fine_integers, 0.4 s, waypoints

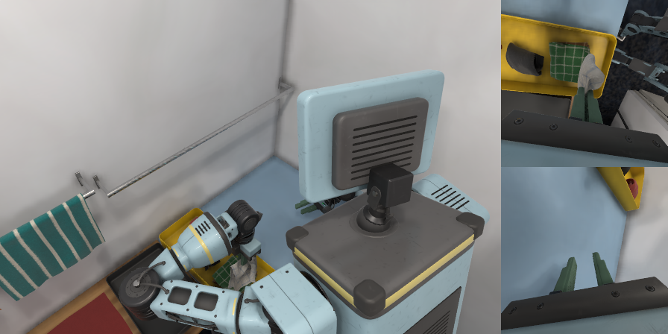R 444 -157 84, 45 59 -67, 42 53 74, 30. L 315 196 188, -8 5 -100, -97 -21 7, 3. Base. Camera -122 456 1099, 60 -39 -70, -52 -85 2
44356,-15725,8368,8716,25153,11162,3000,31477,19649,18810,24334,-19608,-1405,277,0,0,0

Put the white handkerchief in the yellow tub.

44368,-15737,8388,8711,25147,11163,3000,31199,19699,16344,23758,-19193,-2058,336,7,13,3
